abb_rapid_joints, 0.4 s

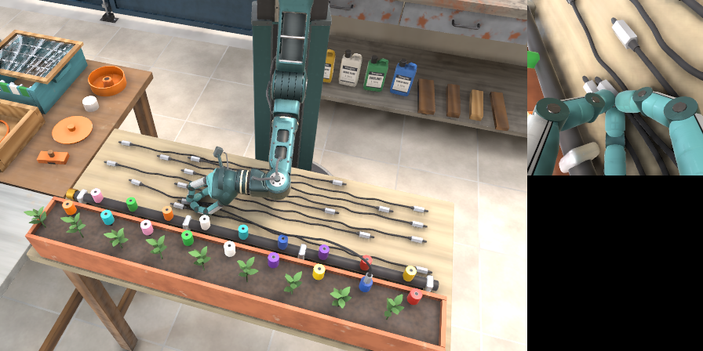R joints 8 14 58 -90 -88 -72, 411 -266 18, -7 -75 -65, 6 65 -76, 4, tips 0 -9 152, 8 5 149, -10 6 150. Torso joints 715. Base. Camera 1105 -78 982, -63 0 -78, 0 100 0
MoveAbsJ [7.5,14.2,58.0,-89.9,-87.9,-72.1], vmax, fine, tool0;
g_MoveTo 3.6;
Set_thumb [0.0,-9.4,152.2];
Set_index [8.2,4.7,149.0];
Set_middle [-9.9,5.7,150.4];
Set_torso [715.4];
Set_base [0.0,0.0,0.0];

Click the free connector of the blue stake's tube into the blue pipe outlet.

MoveAbsJ [7.7,14.5,57.2,-89.9,-87.7,-71.7], vmax, fine, tool0;
g_MoveTo 0.2;
Set_thumb [0.0,-2.9,149.6];
Set_index [6.3,3.8,149.1];
Set_middle [-6.1,3.8,148.5];
